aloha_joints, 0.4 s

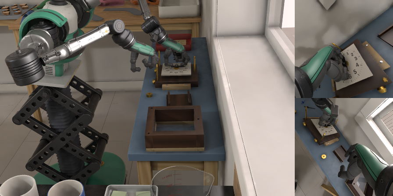R joints 97 88 -78 135 82 -63 25, 420 -236 994, 1 0 -100, 91 42 1, 20, tips 16 23 106, 17 71 108, 6 44 74, -10 40 66, -21 39 60. L joints 126 16 -125 103 68 -56 96, 536 -1 905, 1 0 -100, -100 0 -1, 18, tips 16 -24 105, 17 -70 106, 7 -43 74, -10 -40 66, -21 -39 59. Torso joints 220. Base. Camera 562 -1502 1552, -10 88 -47, 99 8 -7
[2.195, 0.287, -2.189, 1.794, 1.194, -0.985, 1.681, 0.19, 0.016, -0.024, 0.105, 0.017, -0.070, 0.106, 0.007, -0.043, 0.074, -0.010, -0.040, 0.066, -0.021, -0.039, 0.059, 1.698, 1.541, -1.363, 2.358, 1.434, -1.102, 0.442, 0.20, 0.016, 0.023, 0.106, 0.017, 0.071, 0.108, 0.006, 0.044, 0.074, -0.010, 0.040, 0.066, -0.021, 0.039, 0.060, 0.220, 0.000, 0.000, 0.000]

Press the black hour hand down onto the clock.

[2.183, 0.281, -2.195, 1.791, 1.191, -0.984, 1.679, 0.01, 0.018, -0.039, 0.101, 0.019, -0.057, 0.101, 0.007, -0.043, 0.071, -0.010, -0.040, 0.063, -0.021, -0.039, 0.057, 1.699, 1.535, -1.362, 2.351, 1.437, -1.105, 0.440, 0.21, 0.016, 0.023, 0.106, 0.016, 0.072, 0.108, 0.007, 0.044, 0.074, -0.010, 0.040, 0.066, -0.020, 0.039, 0.060, 0.219, 0.000, 0.000, 0.000]
